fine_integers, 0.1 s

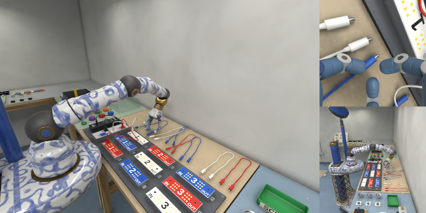R 557 68 29, -48 1 -88, -44 86 25, 21, tips 0 -19 132, 16 9 133, -16 9 133. Base. Camera 42 -607 538, 62 69 -37, 75 -66 1
55742,6785,2933,7000,-25656,-1914,2119,0,-1902,13243,1624,926,13277,-1570,896,13292,0,0,0

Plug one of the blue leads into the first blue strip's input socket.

55573,6711,2005,7000,-25665,-1906,2141,0,-1957,13259,1652,936,13292,-1598,904,13308,1,26,2
